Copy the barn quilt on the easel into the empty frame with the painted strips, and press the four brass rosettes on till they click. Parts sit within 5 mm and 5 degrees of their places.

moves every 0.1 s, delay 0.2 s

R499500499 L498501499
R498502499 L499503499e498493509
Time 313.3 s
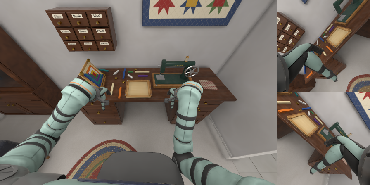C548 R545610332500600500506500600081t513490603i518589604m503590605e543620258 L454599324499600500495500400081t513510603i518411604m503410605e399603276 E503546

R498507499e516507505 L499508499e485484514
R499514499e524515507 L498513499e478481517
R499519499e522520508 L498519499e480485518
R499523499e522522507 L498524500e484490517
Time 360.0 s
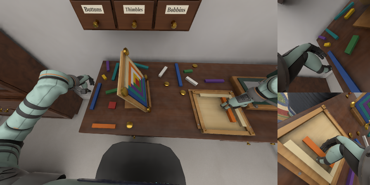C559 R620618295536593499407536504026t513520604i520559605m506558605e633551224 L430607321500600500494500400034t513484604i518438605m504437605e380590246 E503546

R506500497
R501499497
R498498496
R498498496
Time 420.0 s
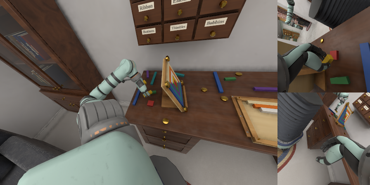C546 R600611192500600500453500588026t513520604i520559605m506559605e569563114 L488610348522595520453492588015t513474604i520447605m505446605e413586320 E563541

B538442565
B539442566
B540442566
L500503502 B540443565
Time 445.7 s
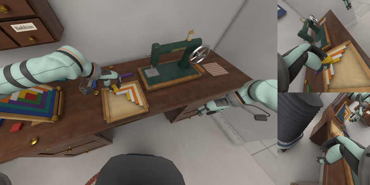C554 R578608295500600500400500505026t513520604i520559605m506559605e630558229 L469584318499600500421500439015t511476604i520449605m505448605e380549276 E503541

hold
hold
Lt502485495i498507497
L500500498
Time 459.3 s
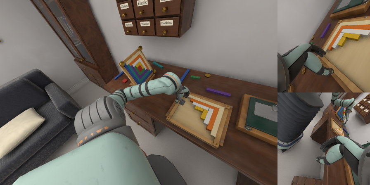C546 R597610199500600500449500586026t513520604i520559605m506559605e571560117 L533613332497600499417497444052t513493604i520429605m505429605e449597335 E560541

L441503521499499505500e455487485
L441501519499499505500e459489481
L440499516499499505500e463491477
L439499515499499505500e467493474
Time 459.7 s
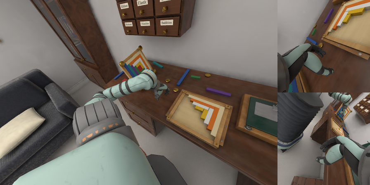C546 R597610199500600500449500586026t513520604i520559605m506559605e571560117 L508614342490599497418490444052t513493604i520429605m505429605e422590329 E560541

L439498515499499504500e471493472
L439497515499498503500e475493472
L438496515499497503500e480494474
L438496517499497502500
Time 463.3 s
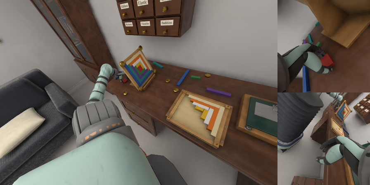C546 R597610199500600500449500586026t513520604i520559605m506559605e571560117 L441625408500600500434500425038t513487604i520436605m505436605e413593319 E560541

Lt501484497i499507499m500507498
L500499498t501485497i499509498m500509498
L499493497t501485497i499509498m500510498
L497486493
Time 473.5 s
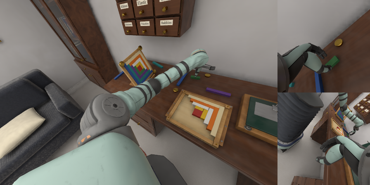C546 R597610199500600500449500586026t513520604i520559605m506559605e570560117 L578619385500600500449500414032t513483604i520439605m506438605e495585335 E560541

L497508497
L498510497
L498512497
L497510497
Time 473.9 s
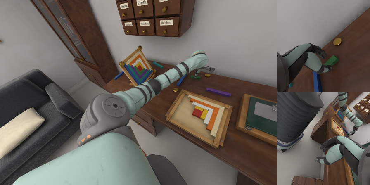C546 R597610199500600500449500586026t513520604i520559605m506559605e570560117 L579621385500600500449500414032t513483604i520439605m506438605e495586334 E560541

L497506498t500498500i500502500m500503500
L497502498t500492500i500508500m500508500
Lt500498500i500502500m500501500
Lt501493499i500503499m500503499
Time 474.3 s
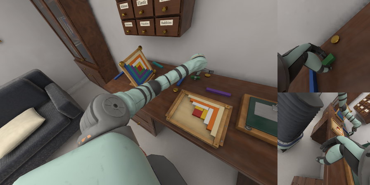C546 R597610199500600500449500586026t513520604i520559605m506559605e570560117 L579625385500600500449500414030t513482604i520439605m506439605e495587333 E560541

Lt500498500i500503500m500504500
Lt500497500m500505500
Lt500498501
Lt500497500i500504500m500503500
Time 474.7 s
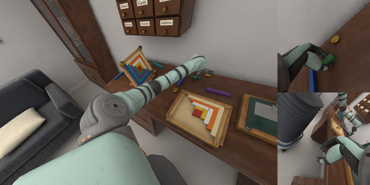C546 R597610199500600500449500586026t513520604i520559605m506559605e570560117 L578625385500600500449500414020t513477604i520444605m506444605e495587334 E560541

Li500501499m500502499
Lt501491497i499504499m500505498
Lt501485495i499506498m499507497
Li499507498
L497499498t501486496i499508498m499508497
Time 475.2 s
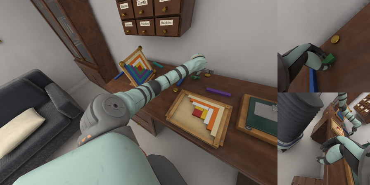C546 R597610199500600500449500586026t513520604i520559605m506559605e570560117 L578625385500600500449500414016t513475604i520446605m506447605e495587334 E560541

L497493497
L495484496
L489474492500501500500t501486495
L481467486500502500500
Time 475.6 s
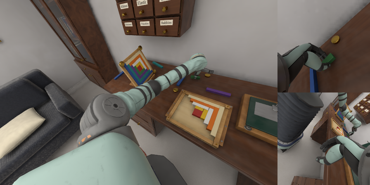C546 R597610199500600500449500586026t513520604i520559605m506559605e570560117 L578624384500600500449500414015t513475604i520447605m505447605e495587334 E560541

L473468477499505500500
L468473470497509501500
L466477464496512502500
L468479459496514503500
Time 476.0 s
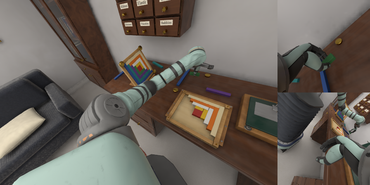C546 R597610199500600500449500586026t513520604i520559605m506559605e570560117 L571611379500600501446501416015t513475604i520447605m505448605e488590336 E560541

L472480455496515503500e491502501
L477479452496515504500e495498503
L482479450496513503500
L485481448496510503500
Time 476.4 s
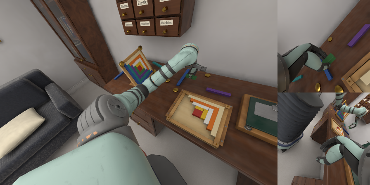C546 R597610199500600500449500586026t513520604i520559605m506559605e570560117 L558601361497600497430496429015t513475604i520447605m505448605e477594336 E560541

L488484447498507502500
L490488447
L492496448499499500500
L492505451500496499500e511485506
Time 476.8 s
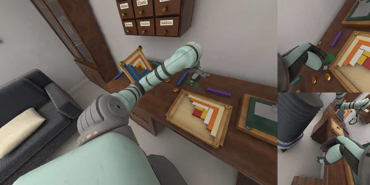C546 R597610199500600500449500586026t513520604i520559605m506559605e570560117 L552593339493600495420491441015t513475604i520447605m505448605e475590340 E560541

L493515455501493498500
L493524459501491497500e515501496
L493531464501490497500e515507493
L493534469502490497500
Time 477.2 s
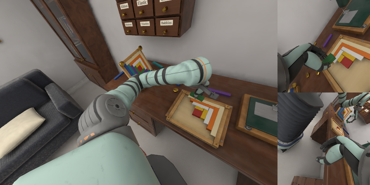C546 R597610199500600500449500586026t513520604i520559605m506559605e571560117 L549596318495600496423494436015t513475604i520447605m505448605e477582344 E560541

L494533475502491498500
L495529482501493499500t500486496
L496521489500496499500
L497512494
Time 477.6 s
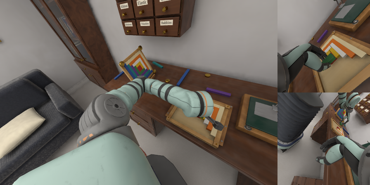C546 R597610199500600500449500586026t513520604i520559605m506559605e570560117 L547612304500600500434500425015t513475604i520447605m505448605e482587340 E560541

L497504497
hold
L498499498
hold
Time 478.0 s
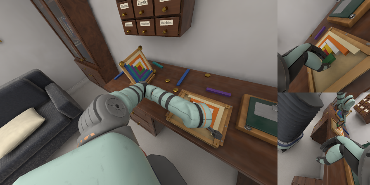C546 R597610199500600500449500586026t513520604i520559605m506559605e570560117 L546617303500600500436500423015t512475604i520447605m505448605e481590338 E560541

L499500498
L500505498501499500500e501508494
L500510499e499511492
L499511499e498509494
L499510498
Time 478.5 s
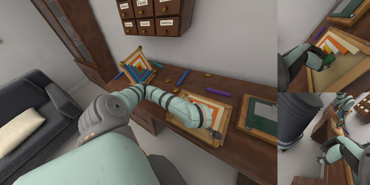C546 R597610199500600500449500586026t513520604i520559605m506559605e570560117 L547618302501600500436500423015t512475604i520447605m505448605e481592337 E560541

L499508498
L498505499t501489497i499505498m500505498
L498502499t500496499i500502499m500502499
Lt500501500i500499500m500499500
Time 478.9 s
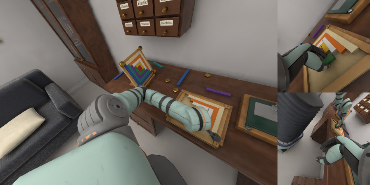C546 R597610199500600500449500586026t513520604i520559605m506559605e571560117 L548623303500600500436501423015t512475604i520447605m505448605e479595335 E560541

Lt500501500i500498500m500498500
Lt500501500i500498500m500498500
Lt500502500i500497500m500497500
Lt500503499i500497500m500496500
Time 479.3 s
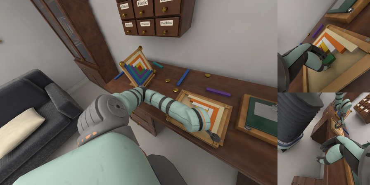C546 R597610199500600500449500586026t513520604i520559605m506559605e571560117 L548624303501600501436501423018t512477604i520446605m505447605e479596335 E560541

Lm500495500
Lt500501500m500494501
hold
L498500499501500499500m500494501
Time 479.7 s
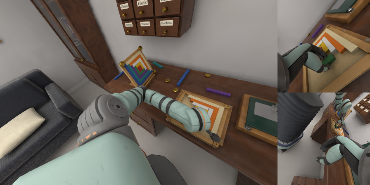C546 R597610199500600500449500586026t513520604i520559605m506559605e571560117 L548624303501600501436501423022t512480604i520443605m505446604e479596335 E560541

L497499498508500493500m500494502
L496497496516500487500m500494502
L495496495518500486500i500499500m500498501e499514489
L495496495516500487500m500501500e497512490
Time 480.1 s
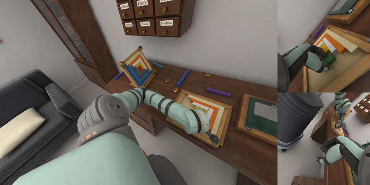C546 R597610199500600500449500586026t513520604i520559605m506559605e571560117 L548623303505600506437508423025t512480604i520443605m505441605e478597334 E560541

L499498500510500492500m500502499e501502498
L504500506t501500500
L507501508
L508501507
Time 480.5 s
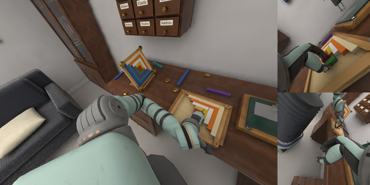C546 R597610199500600500449500586026t513520604i520559605m506559605e571560117 L548621303523593528441536428026t512480604i520442605m505440606e475604329 E560541

L506500504
L503500502
L499499499
L497498497
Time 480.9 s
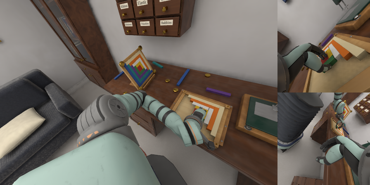C546 R597610199500600500449500586026t513520604i520559605m506559605e570560117 L551622306523593528441536428026t513480604i520442605m505441605e476600331 E560541

L497499497
hold
hold
hold
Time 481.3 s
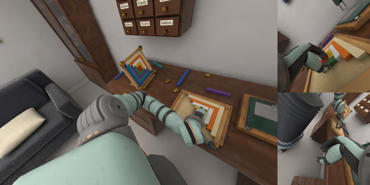C546 R597610199500600500449500586026t513520604i520559605m506559605e571560117 L551621306523593528441536428026t513480604i520442605m505441605e476601331 E560541

hold
L498501498
hold
hold
L498500499
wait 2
L498494500
L499488504
